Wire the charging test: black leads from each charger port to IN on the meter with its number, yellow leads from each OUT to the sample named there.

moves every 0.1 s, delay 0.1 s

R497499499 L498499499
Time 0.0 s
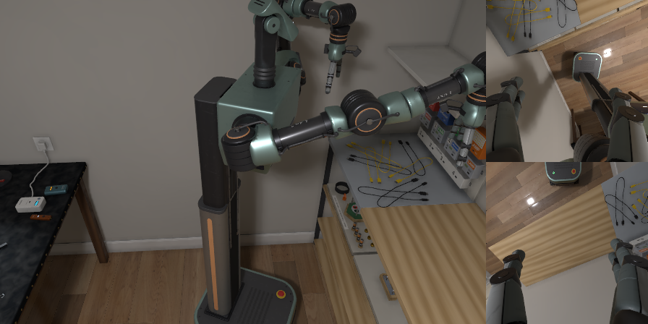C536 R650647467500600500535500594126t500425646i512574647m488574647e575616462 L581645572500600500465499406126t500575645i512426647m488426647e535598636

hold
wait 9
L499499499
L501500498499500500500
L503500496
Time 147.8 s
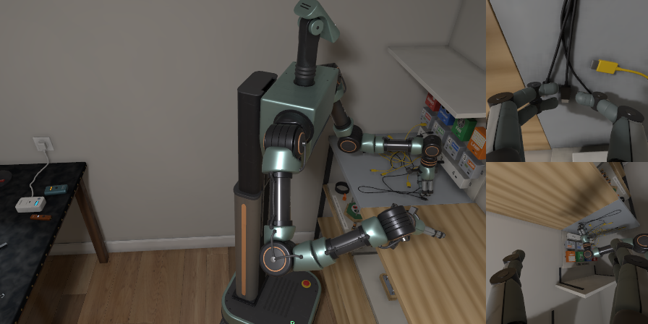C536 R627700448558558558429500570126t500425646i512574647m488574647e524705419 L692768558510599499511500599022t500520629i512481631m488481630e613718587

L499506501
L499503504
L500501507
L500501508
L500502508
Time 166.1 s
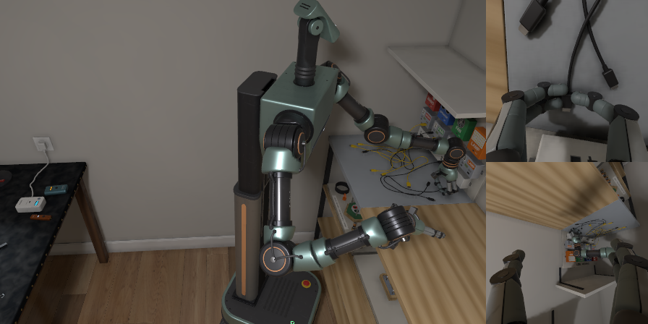C536 R628700447558558558429500570126t500425646i512574647m488574647e524705419 L717770563510599503471500596007t500514629i512493630m488487630e633703581

L491457515501514498500
L504472519501516498500
L518493518500514499500
L523507512500508500500
L519510505
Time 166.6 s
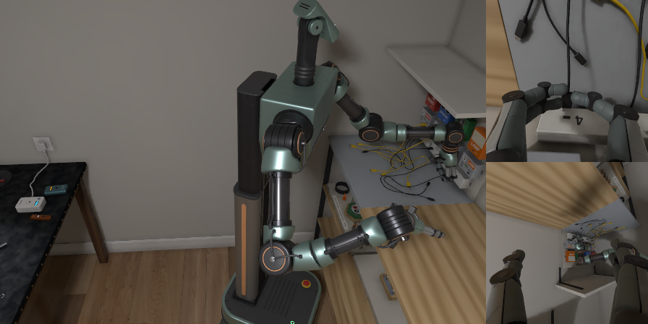C536 R627700448558558558429500570126t500425646i512574647m488574647e524705419 L719758570513599501493500600007t500514629i512493630m488487630e635701586

L510506501
L502500501500500499500
L498498501
hold
hold
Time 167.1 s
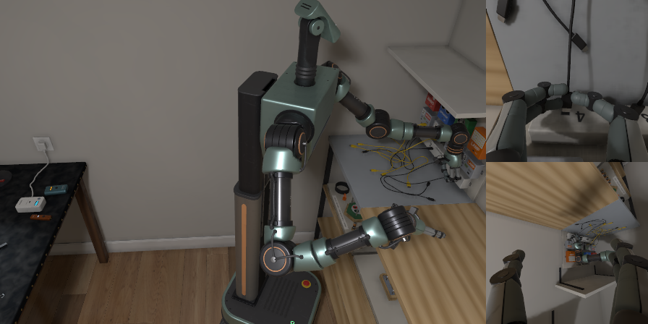C536 R627700448558558558429500570126t500425646i512574647m488574647e524705419 L723760571513599501493500600007t500514629i512493630m488487630e637699585

hold
hold
hold
hold
hold
hold
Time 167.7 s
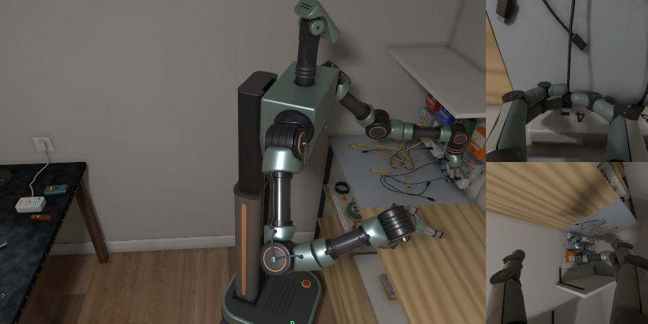C536 R627700448558558558429500570126t500425646i512574647m488574647e524705419 L723760571513599501493500600007t500514629i512493630m488487630e637699585

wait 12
Lt500480486i500517489m500517491
hold
hold
hold
hold
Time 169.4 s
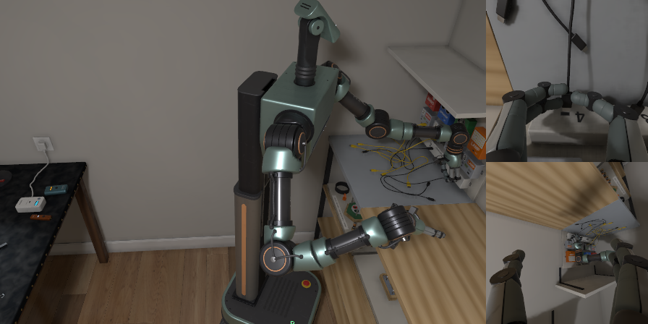C536 R628700448558558558429500570126t500425646i512574647m488574647e524705419 L723760571513599501493500600007t500514629i512493631m488487631e637699585

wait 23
L501499500500499500500
L503499499
L504498499500499500500
L504499500
L505499501
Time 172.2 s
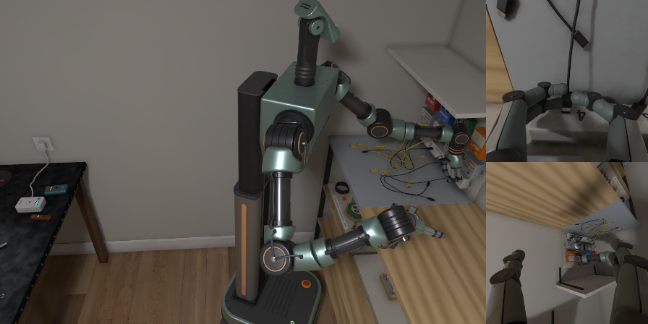C536 R628700448558558558429500570126t500425646i512574647m488574647e524705419 L725760570513599501492500600007t500514629i512493631m488487631e639697584

L505499501
L506499501
L507498501
L507498501
hold
